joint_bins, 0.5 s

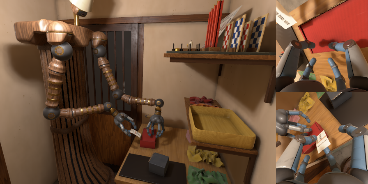R joints -24 -21 -19 113 -40 -56 -135, 476 17 977, 73 5 -68, -67 -7 -74, 36, tips 0 -37 184, 85 0 179, 0 18 180, -85 0 179. L joints -7 20 3 72 19 -93 -55, 669 94 917, -5 -33 -94, -51 82 -26, 69, tips 0 44 178, 45 0 179, 0 -45 179, -45 0 179. Torso joints 644. Base. Camera 815 -1073 1624, -25 93 -26, 97 26 2

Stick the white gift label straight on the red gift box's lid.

128 128 128 128 128 128 128 50 128 128 128 128 128 128 123 126 129 128 128 128 128 128 128 128 128 128 128 102 128 128 128 128 128 128 128 128 128 128 128 128 128 128 128 128
